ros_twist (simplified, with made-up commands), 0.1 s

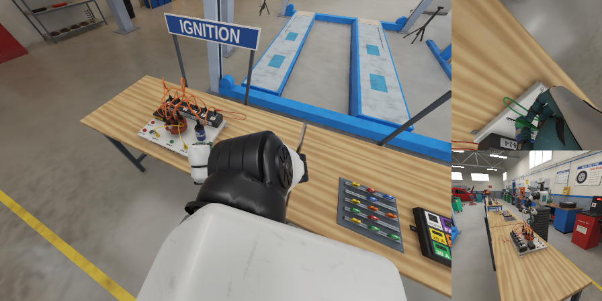R 214 -458 152, 9 -94 -33, 33 34 -88, 1, tips 18 35 106, 18 57 108, 6 45 63, -10 43 56, -22 42 51. Base. Head -73 55. Camera 10 -73 736, 17 -54 -82, -95 -30 0

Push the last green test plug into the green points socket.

twist: {linear: {x: 0.155, y: 0.015, z: 0.052}, angular: {x: 0.05, y: -1.12, z: -0.55}}
gripper: {position: 0.000}
thumb: {thumb_x: 0.000, thumb_y: 0.000, thumb_z: 0.000}
index: {index_x: 0.000, index_y: 0.000, index_z: 0.000}
middle: {middle_x: 0.000, middle_y: 0.000, middle_z: 0.000}
ring: {ring_x: 0.000, ring_y: 0.000, ring_z: 0.000}
little: {little_x: 0.000, little_y: 0.000, little_z: 0.000}
cmd_vel: {linear: {x: 0.000, y: 0.000}, angular: {z: 0.00}}
head: {pan: 0.00, tilt: 0.00}
